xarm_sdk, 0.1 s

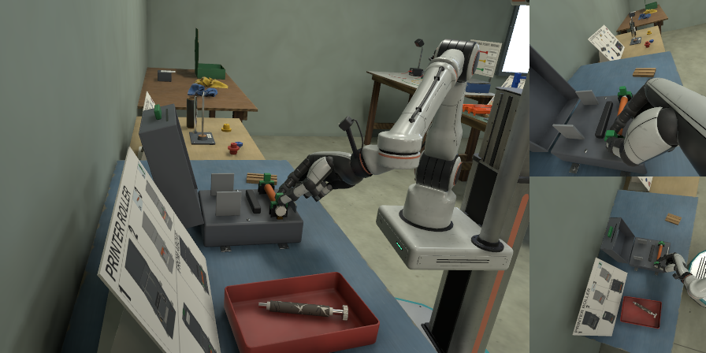R 589 265 114, 75 8 -66, 4 -100 -8, 0, tips 22 50 176, 24 78 178, 9 64 89, -15 61 80, -31 59 72. Camera 757 1184 527, -12 -92 -37, -99 10 7
arm.set_servo_cartesian([588.9, 264.8, 114.1, -173.5, -48.3, -2.5])
arm.set_gripper_position(0)
arm.move_thumb(21.8, 50.2, 175.8)
arm.move_index(24.1, 77.6, 178.1)
arm.move_middle(9.3, 64.4, 88.6)
arm.move_ring(-14.7, 60.7, 79.5)
arm.move_little(-31.2, 59.3, 72.3)

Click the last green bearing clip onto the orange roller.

arm.set_servo_cartesian([588.8, 264.8, 113.8, -173.5, -48.3, -2.4])
arm.move_thumb(25.7, 71.2, 168.8)
arm.move_index(27.2, 56.1, 169.4)
arm.move_middle(9.3, 63.9, 88.8)
arm.move_ring(-14.6, 60.5, 79.5)
arm.move_little(-30.3, 58.8, 72.7)
